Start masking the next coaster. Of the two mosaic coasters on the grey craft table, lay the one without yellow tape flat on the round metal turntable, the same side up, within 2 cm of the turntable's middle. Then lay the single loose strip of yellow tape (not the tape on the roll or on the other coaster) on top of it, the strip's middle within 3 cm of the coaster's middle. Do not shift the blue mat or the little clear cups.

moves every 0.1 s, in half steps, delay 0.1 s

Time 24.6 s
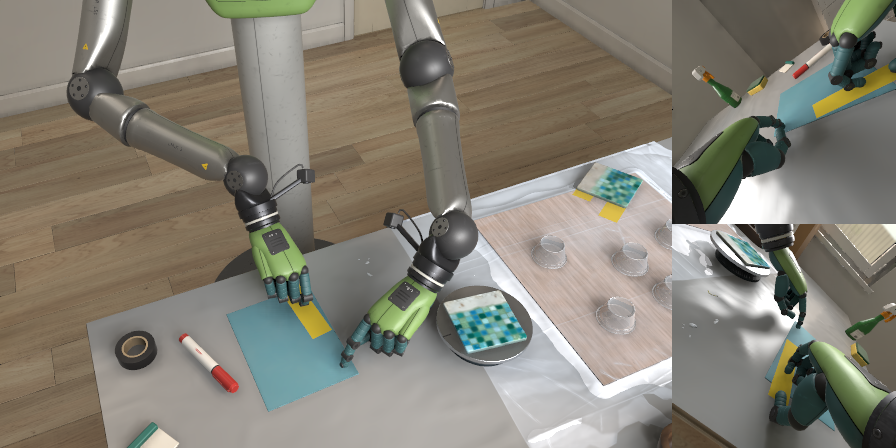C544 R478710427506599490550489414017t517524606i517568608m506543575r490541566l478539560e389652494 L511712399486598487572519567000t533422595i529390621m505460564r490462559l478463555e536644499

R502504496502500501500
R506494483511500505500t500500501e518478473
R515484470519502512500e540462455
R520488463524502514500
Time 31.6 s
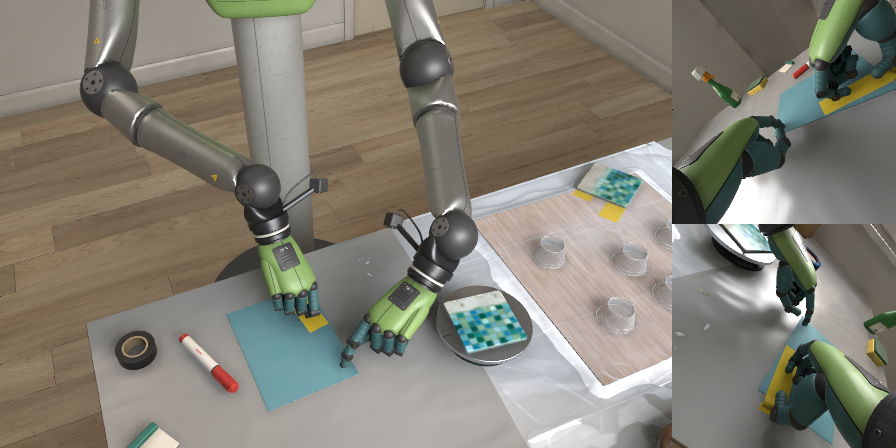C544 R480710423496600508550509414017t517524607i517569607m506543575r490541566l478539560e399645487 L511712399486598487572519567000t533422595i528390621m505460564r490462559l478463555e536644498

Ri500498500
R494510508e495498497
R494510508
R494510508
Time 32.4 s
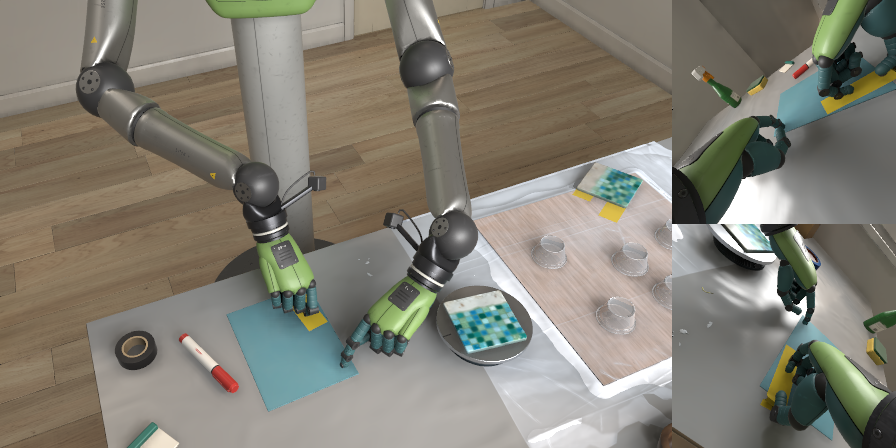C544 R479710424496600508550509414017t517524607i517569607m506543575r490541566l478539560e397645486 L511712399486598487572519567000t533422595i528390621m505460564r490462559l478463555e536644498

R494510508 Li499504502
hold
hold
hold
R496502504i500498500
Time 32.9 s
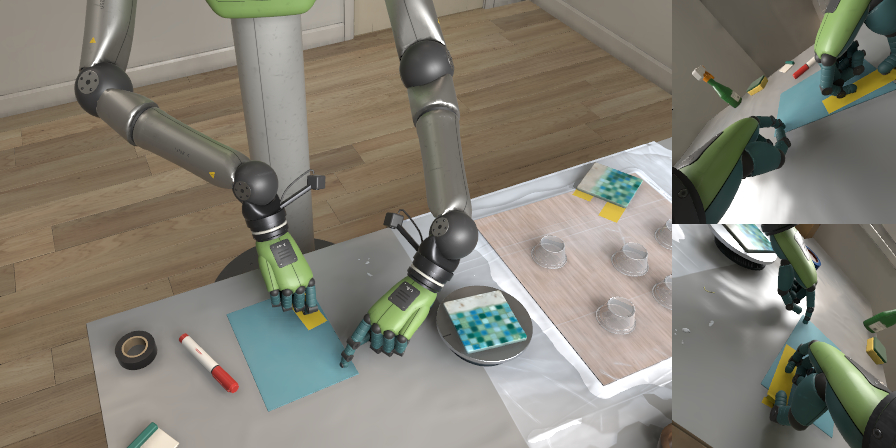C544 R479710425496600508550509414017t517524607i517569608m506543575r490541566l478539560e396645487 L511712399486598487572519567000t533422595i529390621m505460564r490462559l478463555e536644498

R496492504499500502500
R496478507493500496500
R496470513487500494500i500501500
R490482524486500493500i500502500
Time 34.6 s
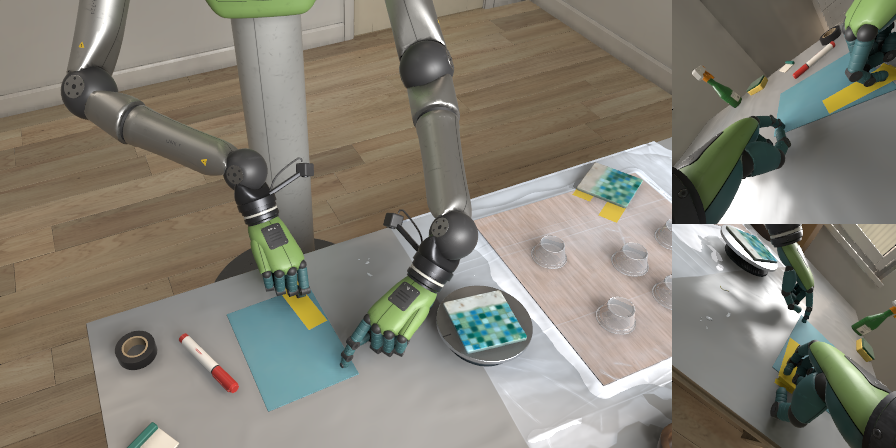C544 R476711432502600497550496413010t518529607i518564608m506543575r490541566l478539560e387650493 L511712399486598487572519567000t533422595i529390621m505460564r490462559l478463555e536644498

Rt500502500i500495500 Li498504502
Rt500503500i501494500
Rt500504500i501494500
Rt500504500i501494500
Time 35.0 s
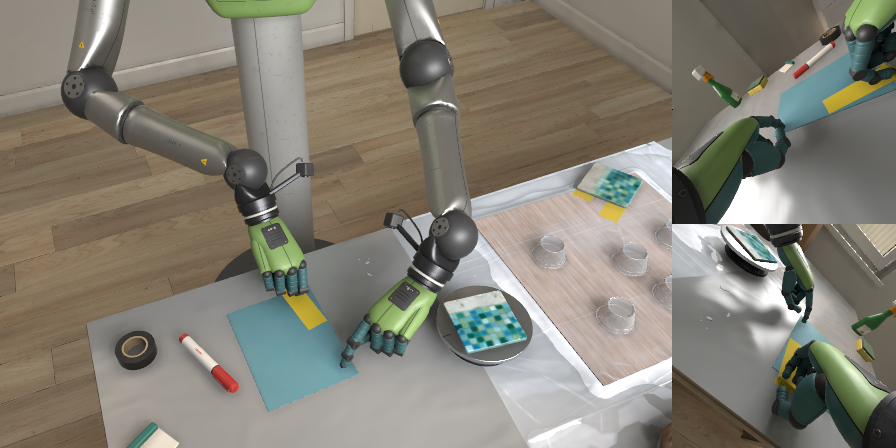C544 R476711432502600497550496413003t517532607i519557608m506543574r490541566l478539560e387650493 L511712399486598487572519567000t533422595i529390621m505460564r490462559l478463555e536644498

Rt500504500i500494499
Ri501494498
Rt500503500i500498499
Rt500503500
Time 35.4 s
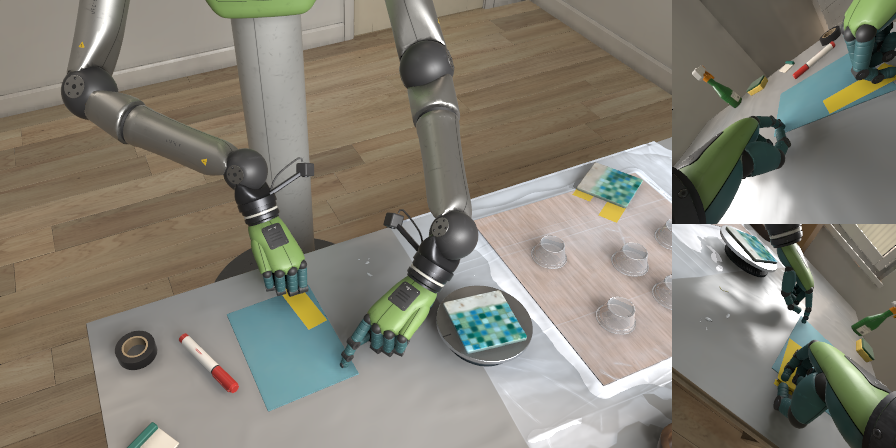C544 R476710432502600497550496413000t517536607i519554609m506543574r490541566l478539560e387650493 L511712399486598487572519567000t533422595i529390621m505460564r490462559l478463555e536644499

Rt500504500i500499499
Rt500505500
Rt500505500
R498500499t500505500
R498498499t500500499
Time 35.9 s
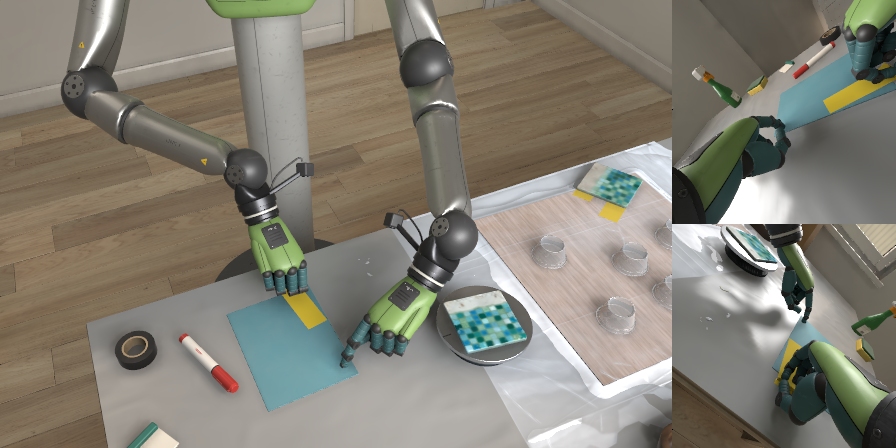C544 R476710432502600497550496413000t517541607i519555609m506543575r490541566l478539560e387650493 L511712399486598487572519567000t533422595i529390621m505460564r490462559l478463555e536644498

R501494498t501507495i502490494m500500498r500500499l501500499
R502492496t503515489i504483488m500500497r500500497l501500497
R501492498t504520485i505479483m500500497
R500492500i505479484m500500497r500500497l501500497
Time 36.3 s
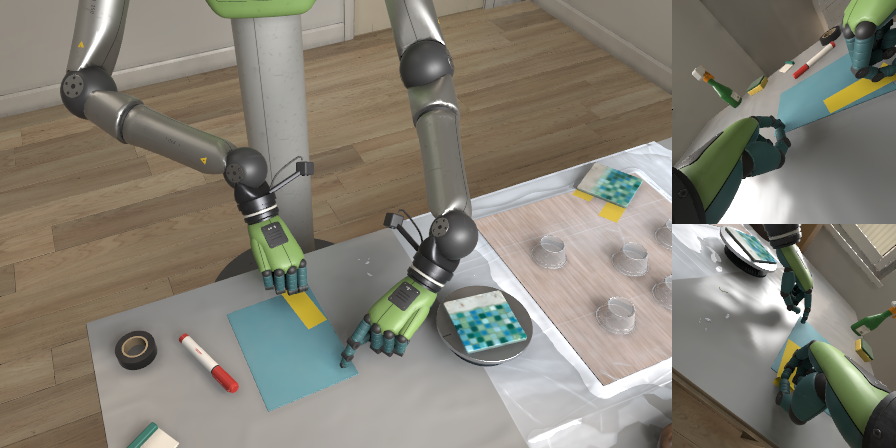C544 R476709431502600497550497413000t517542606i519554609m506543573r490541565l479539558e387650493 L511712399486598487572519567000t533422595i529390621m505460564r490462559l478463555e536644498

R503492499t504519487m500500497r500500497l501500497
R503492499m500500497
R503492499m500500497r500500497l500500498
R501492498m500500497l500500498
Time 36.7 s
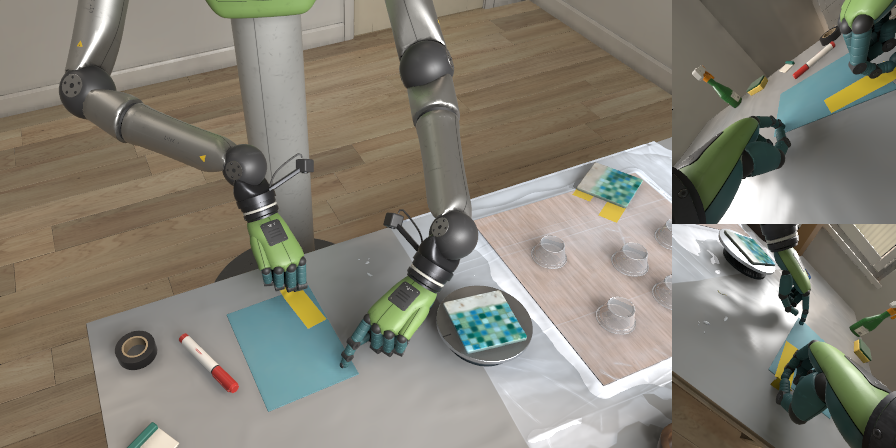C544 R476708431502600497550496413000t517543606i519554609m506543569r491540561l480539555e386649493 L511712399486598487572519567000t533422595i529390621m505460564r490462559l478463555e536644498

Rm500500497r499500497
Rm500500497l500501498
R500500500m500500497r500501498
Rm500501498l500501499
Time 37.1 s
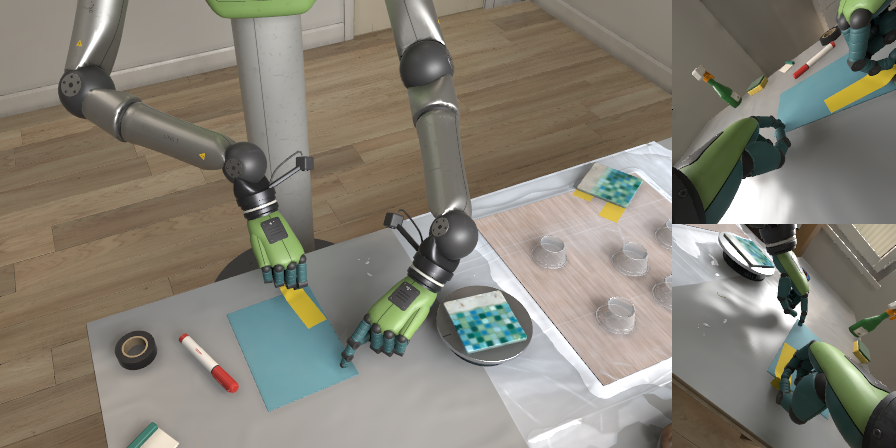C544 R476707431502600497550496413000t517543606i519554609m507544565r490540558l479540552e386649492 L511712399486598487572519567000t533422595i529390621m505460564r490462559l478463555e536644499

Rr500501499l500501499
Rm500501499r499501499
R500504500l500501499
R500508500r500502499l500501500
R500512500 Li499505501
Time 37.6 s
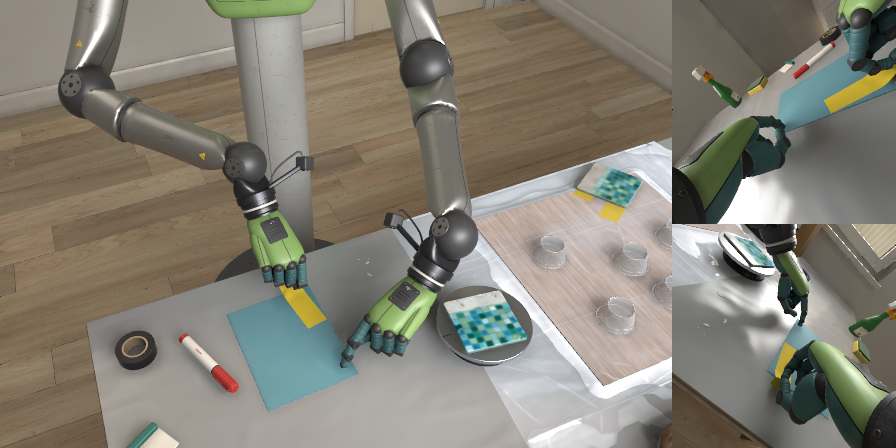C544 R476707431502600497550496413000t517543606i519554609m507545563r490542556l478541551e386649492 L511712399486598487572519567000t533422595i529390621m505460564r490462559l478463555e536644498

R500514500e501500498
R500512500
R500510500
R500508500 Li498506502
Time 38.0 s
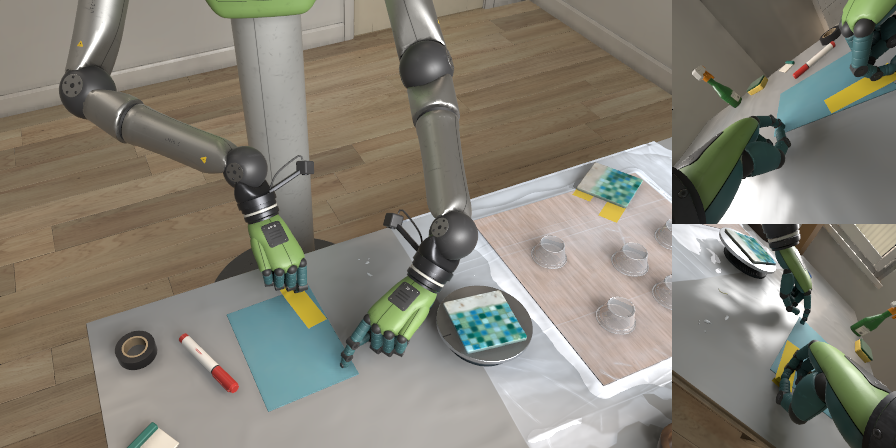C544 R476709431502600497550496413000t517543606i519554609m507545563r490543556l478542551e387649492 L511712399486598487572519567000t533422595i529390621m505460564r490462559l478463555e536644498

Li499505502
hold
Li498506502
hold
Rt503517488i504482485m500500501r500500501
R498500499t501506494i502492492m500499505r500499502l500499501
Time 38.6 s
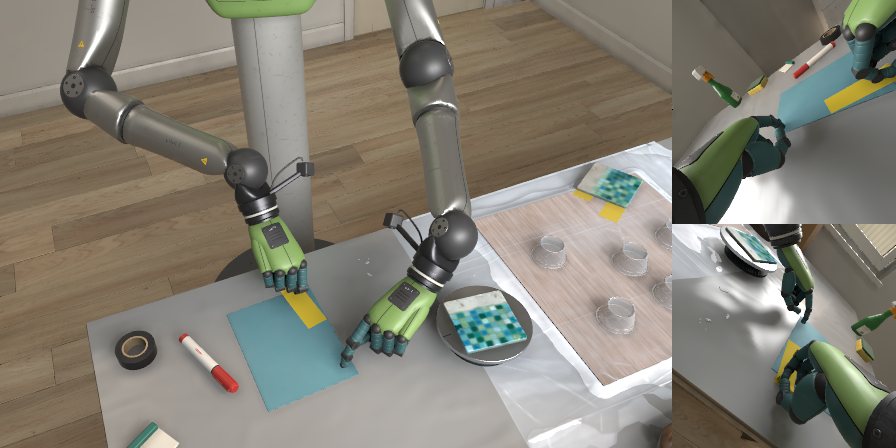C544 R477710431502600497550496413000t517543606i519554609m507545563r490543556l478542551e387650493 L511712399486598487572519567000t533422595i529391621m505460564r490462559l478463555e536644498

R500498500t500493499i500504497m500498508r500499505l500499504
R501498498t500489501i499509499m500499506r500498505l501498505 Li498506503
R501494498t500492502i499505501 Li499505503
R501486498t500491502i499509501m500500502r500500502l500500502
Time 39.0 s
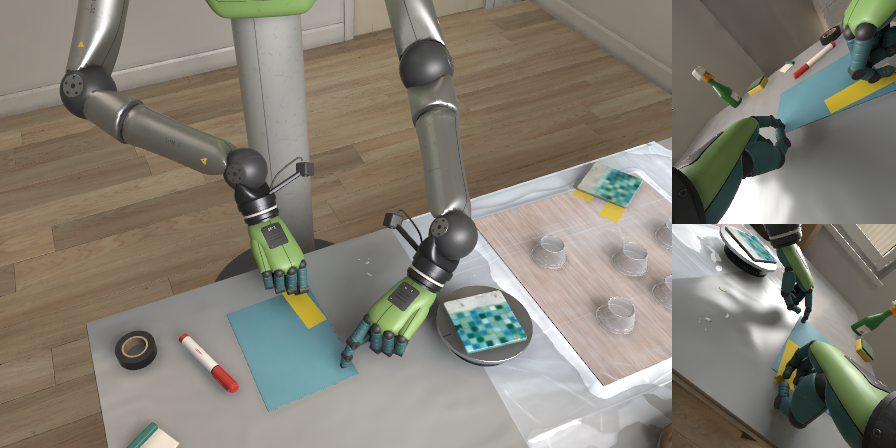C544 R476710431502600497550497413001t517535606i518560607m507543570r490541561l478540555e387650493 L511712399486598487572519567000t533422595i529391622m505460564r490462559l478463555e536644498

R500480500i499505500m500500502r500500502l500500502
R502476501t499491502i499508500m500500502
R497472496t500496500i500503500m500501503r500500502l500500502
R492470494t499493500i499506500r500500502 Li498506501
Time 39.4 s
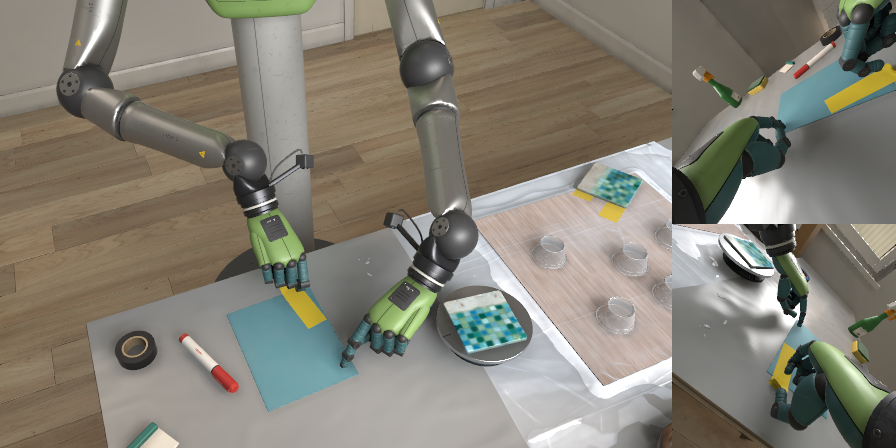C544 R477705432502600497550496413014t517526608i517567608m507543572r490541563l478540558e386649492 L511712399486598487572519567000t533422595i529391622m505460564r490462559l478463555e536644498

R490476493t499496499
Rr500499501 Li498503501
Rr500499501l501499501 Li498504501
Rt500499500
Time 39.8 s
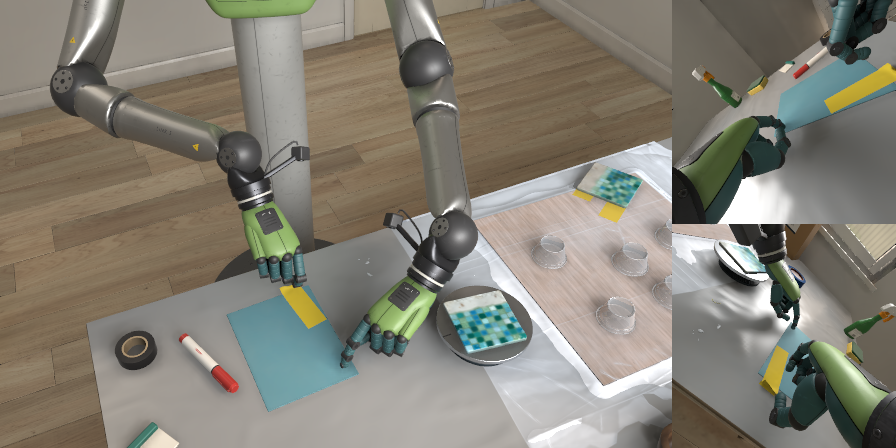C544 R475701430502600497550496413021t516522607i517572608m507544574r490540566l478540559e384647491 L511712399486598487572519567000t533422595i529390621m505460564r490462559l478463555e536644498

hold
R496498498500496500500 L501506503
R487490494499490497500 L501502503
R477484488497482496500 L504494502504496497500i499505502
R468480484497476496500 L504484502504490497500
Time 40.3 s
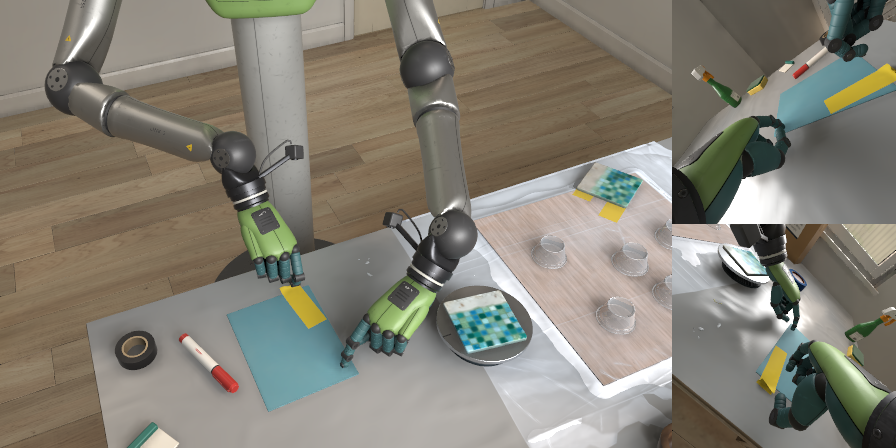C544 R473700430503600496555495416022t516521607i517572608m507544574r490540566l479539560e382646491 L511712399487598488572518567000t533422595i528391621m505460564r490462559l478463555e536644499

R461478479497472496500 L501474503504480497500
R456478472497468496500 L497466505504470497500i501498500
R453486468498466495500 L494464508503464499500i501495499
R453492464498464495500 L492464512503462499500e527522536
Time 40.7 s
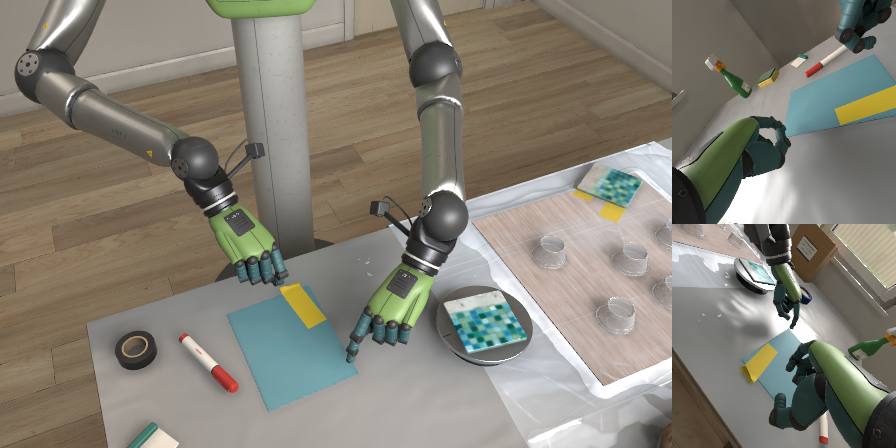C544 R465695424506600495572492431022t516521607i517572608m507544574r490540566l479539560e373639488 L512706400491599489559515579000t533422595i528393623m505460564r490462559l478463555e541649504

R452498461497464496500 L491466513503462499500
R455504460497466496500 L489470517503462499500
R455508460498466495500 L489474522503464499500
R458506459496466494500 L488476523504466500500
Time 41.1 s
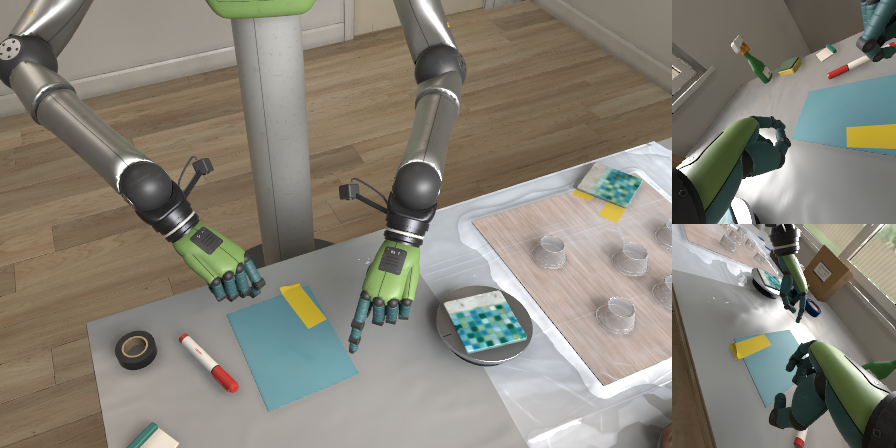C544 R454696415512599496589488456022t516521607i517572608m507544574r490540566l479539560e369631485 L509698404496599488531513594000t533422595i528391622m505460564r490462559l478463555e544655513

R461508465497468496500 L489480522504468500500
R466506470497470496500 L491484518503472499500
R471504472497476496500 L493488514501478498500
R478504480498482499500 L495494511501484498500
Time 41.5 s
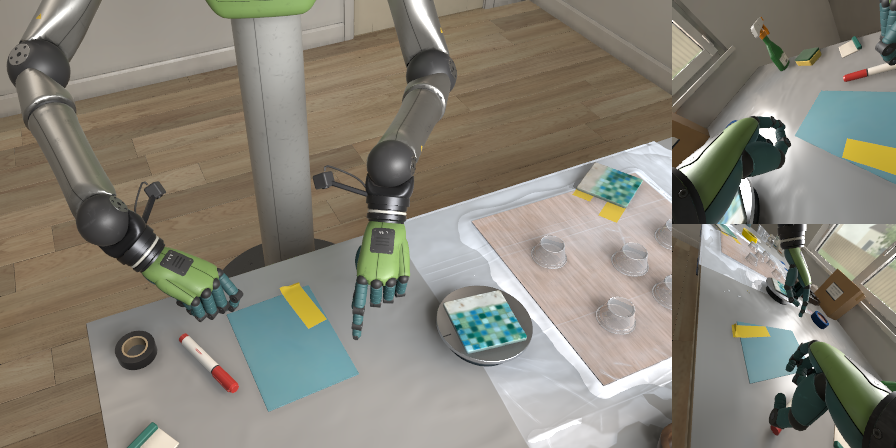C544 R447697408516599497595484475022t516521607i517572608m507544574r490540566l479539560e374633484 L508694408498599489512511599000t533422595i528390622m505460564r490462559l478463555e541658516

R488502488498488499500 L495496506503490499500
R494502495498494499500
R498502499 L500498500500500500500
R500500500
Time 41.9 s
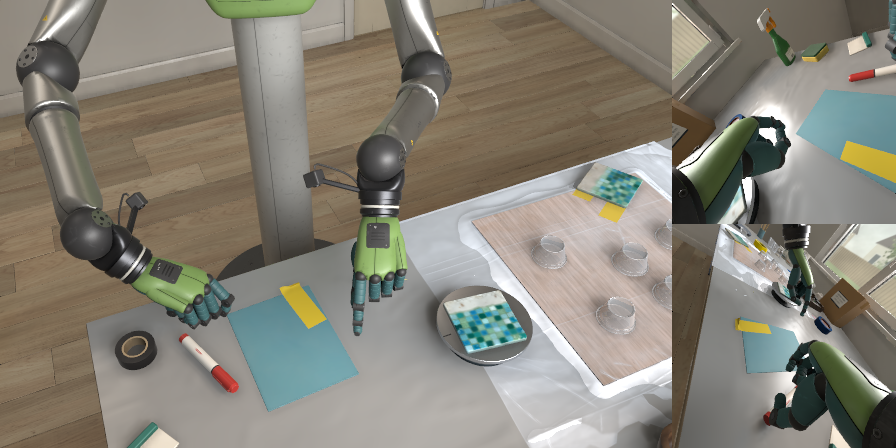C544 R445697406517598497597483482022t516521607i517572608m507544574r490540566l479539560e378633482 L507694409499600490506510599000t533422595i528390622m505460564r490462559l478463555e539659517

hold
Rt504502501i500503502m500499501
Rt526515503i500518508m499499515r500499505l500500501
Rt544535496i503546505m497529545r498509535l500500514
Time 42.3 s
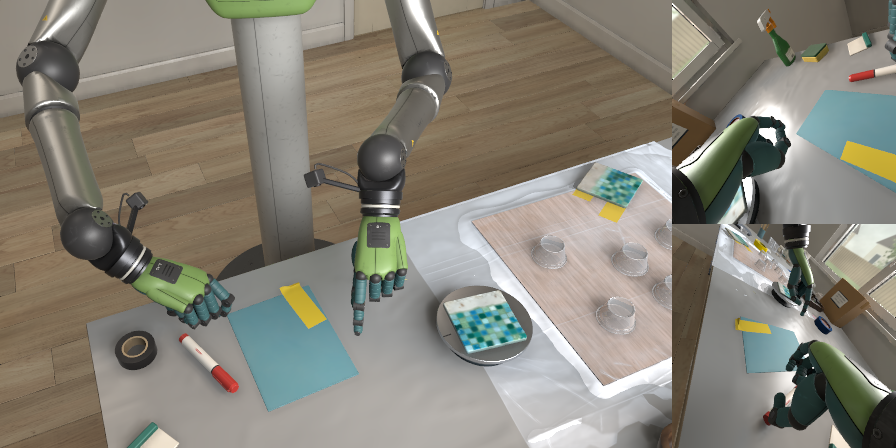C544 R445697406517598497597483482022t519522608i516575610m507543576r490540566l479539560e378633482 L507694409499599490506510599000t533422595i528390622m505460564r490462559l478463555e539659517

Rt545552482i505556493m497582543r494552553l492522540
Rt522559469i508547481m499601512r492596529l482564536
Rt495550469i508524485m501573484r495587499l478577511
Rt486530481i505510491m501529483r499547482l488555488
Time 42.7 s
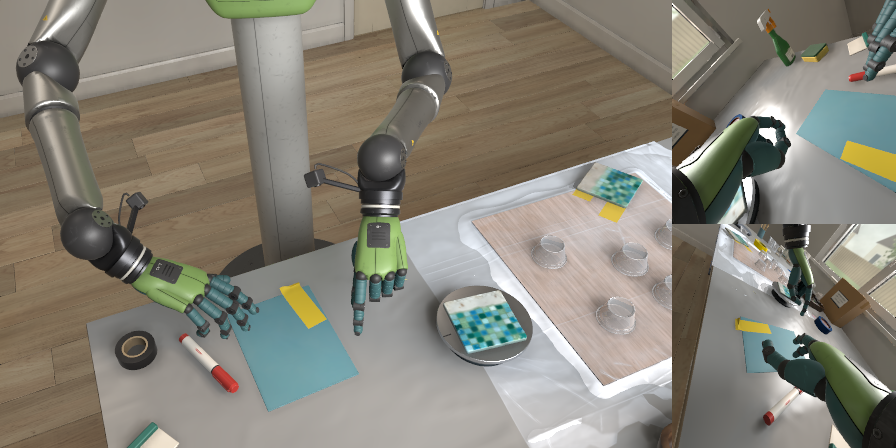C544 R445697406517599497597483482038t571583587i523637602m504633618r483613619l466581605e378633482 L507694409499599490506510599000t533422595i528390622m505460564r490462559l478463555e539659517

Rt494510493i503502499m500506495l498519489
Rt496498505i502494506m500475515r501493505
Rt494490513i502481517m501420512r503446517l503478512
Rt484483517i502475518m501398472r506406490l513436505
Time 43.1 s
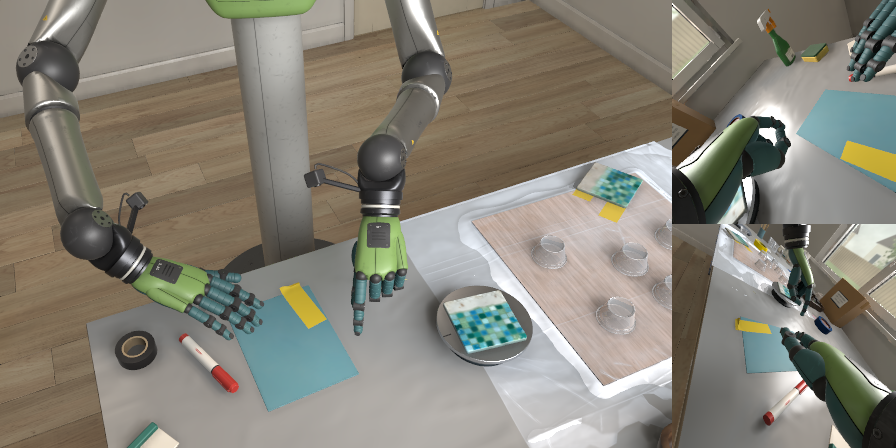C544 R445697406517599497597483482020t558600578i527638603m504630620r484631610l460615592e378633482 L507694409499599490506510599000t533422595i528390622m505460564r490462559l478463555e539659517

Rt477481513i502481513m501427444r506416449l517424472
Rt481487507i501490505m500474451r504458443l512450452
Rt489496500i500492504r501493468l507486461
Rt498498500m500500493
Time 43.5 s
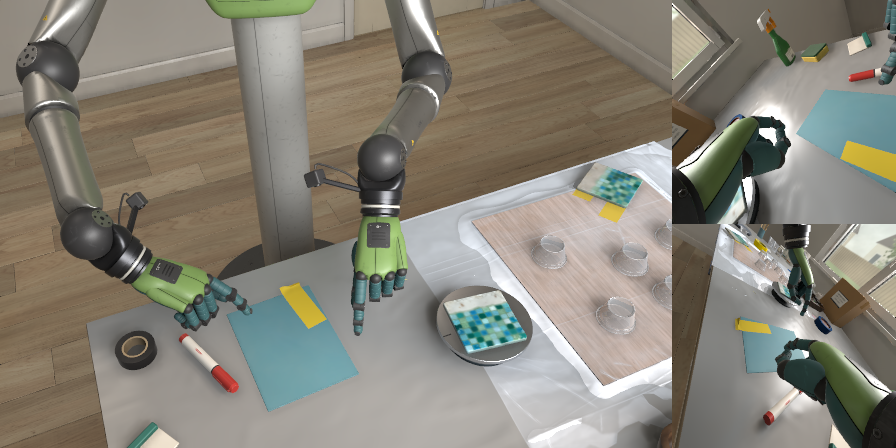C544 R445697406517599497597483482000t534580594i529615619m505539570r490536566l477536563e378633482 L507694409499599490506510599000t533422595i528390622m505460564r490462559l478463555e539659517

Rt500498500m500501495r500501495l501501495
Lt500502502
Rt500498501r500501497 Lt498516515i496501500m500499502r500500501
Rt499499501 Lt493547531i492502502m501499505r500500502l501499500
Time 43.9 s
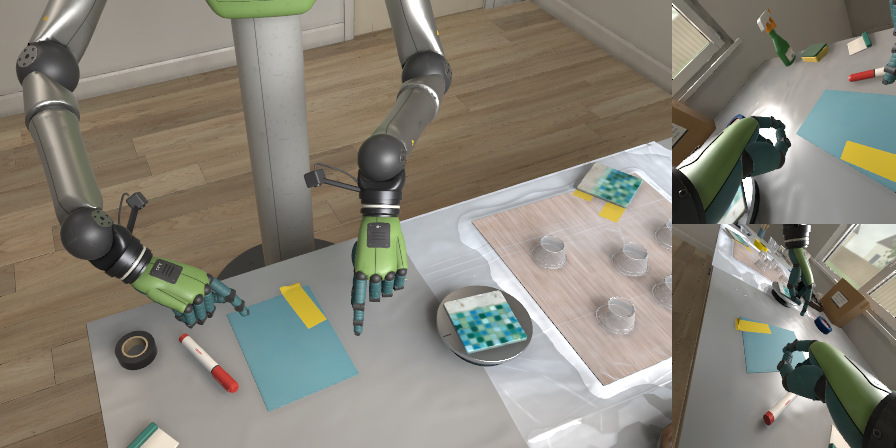C544 R445697406517599497597483482000t533579594i529610621m505540564r490537560l478537554e378633482 L507694409499599490506510599000t533423596i528391622m505460564r490462559l478463555e539659517

Lt488569528i489505502m501498507r501499503l501499501
Lt486570512i491504502m501499506r500498506l501499504
Lt489541500i495502501m500498505
Lt493523495i498500500r500499503
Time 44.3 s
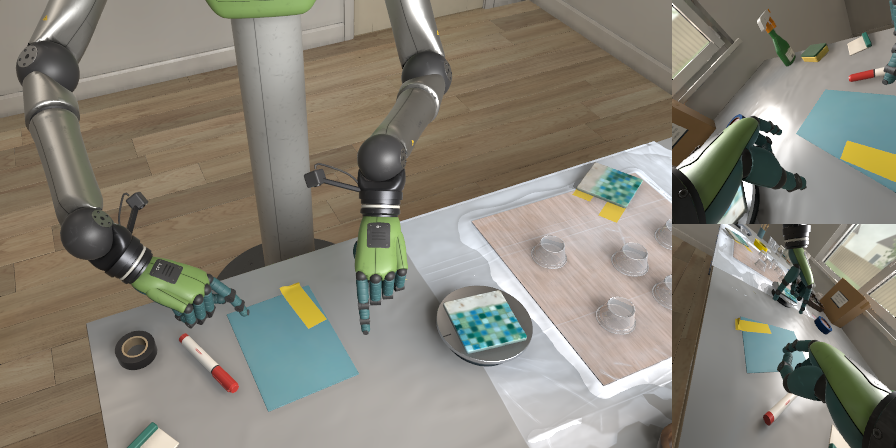C544 R445697406517599497597483482000t532578595i529610621m505540564r490537559l478537554e378633482 L507694409499599490506510599056t520497627i516395624m506458572r490461564l479462558e539659517

Lt497510497r500499501
Lm500499501r500499501l501499501
R500506500 L492502507500496500500t500493501i500505502
R500516500 L479502516502488501500t500485501i500511501
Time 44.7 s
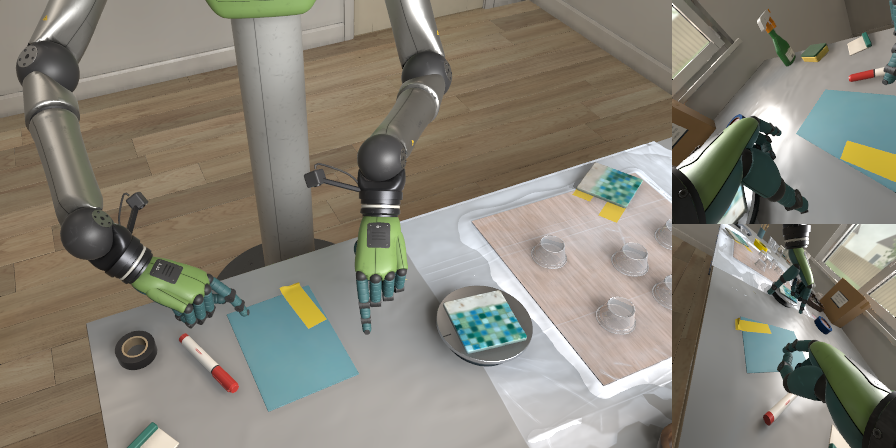C544 R445697406517599497597483482000t532578595i529610621m505540564r490537559l478537554e378633482 L507694409499599490506510599070t515511623i515395624m506457574r490460566l479461559e539659517

R499526502 L468502524502482501500t500486499i500511501e479512510
R500530500 L459502529503478499500t500489493i500512495e486508506
R500528500 L457502532503476499500t500490486i500512488e487506503
R500528500 L457502532504476502500t501490485i501513483e486504502
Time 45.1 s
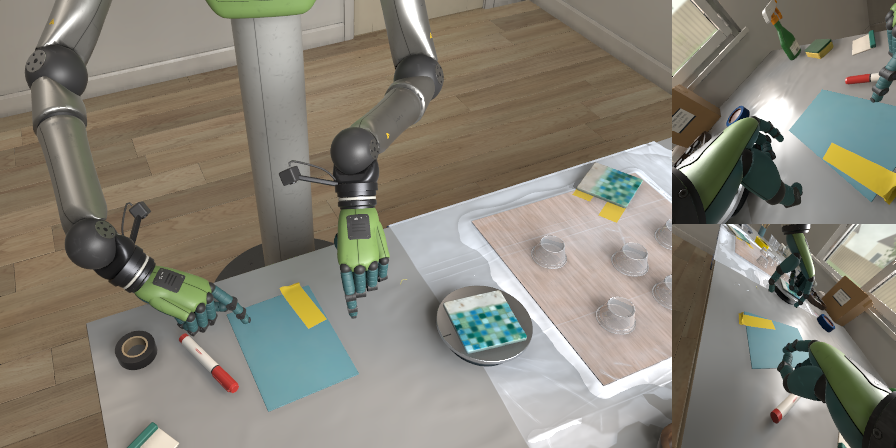C544 R445703406517598497597483482000t532578595i529610621m505540564r490537559l478537554e381634482 L499694415500600491491509599043t515493620i515412623m506456574r490460566l479461560e536662519

R500530500 L455502533504476502500t501490489i501510488e486502497
R500532500 L455502531503476499500t501488494i501510494e483500494
R498528499 L455504531503476499500t499499500i499499501e475502497
R500518500 L457508532504476502500t500496499i501504499m500500498r500500498l500500498e463508502
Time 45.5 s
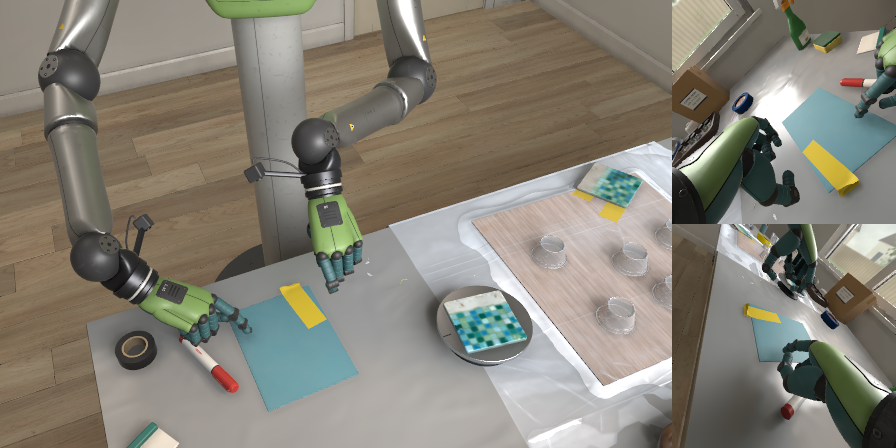C544 R445709406517598497597483482000t532578595i529610621m505540564r490537559l478537554e386636482 L490694423502600493473507596022t517479607i516427608m506456574r490460566l479461560e532662519

R500510500499500502500 L458512531504476502500i500504499m500501500r500501500l500501500
L457518528503476499500t501497499i501505499m500500501l500500501
L459526524503480499500m500500501r500500501l500500501
Ri499498501 L463534522503486499500i500502500
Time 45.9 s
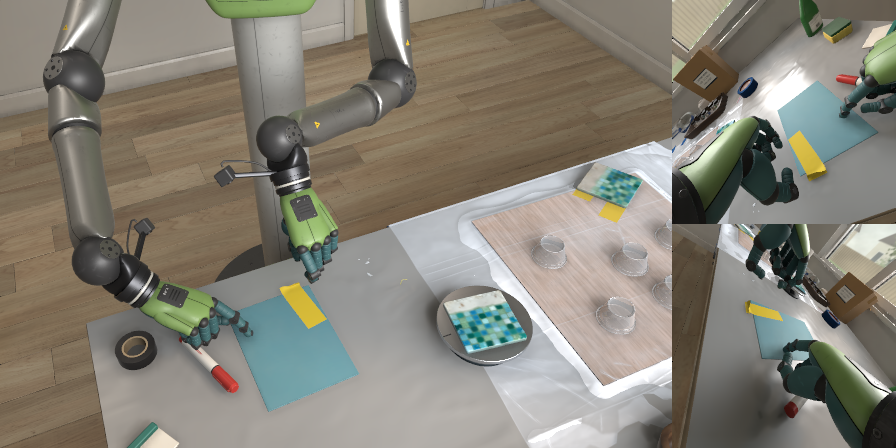C544 R444711406517598497597482482000t532578595i529611621m505540564r490537559l478537554e387637482 L480698429502600495456505589019t517477606i517430608m506457574r490460566l479461560e523664520

Ri499497501 L472532515502492501500t500496499i501505498m500500497r500499498l500499498
L483524507t500501500i500501500m500500499r500499500l501500500
L492516503t500499500i500498500m500500501r500500501
Ri499497501 L496508503t500501501l500500501
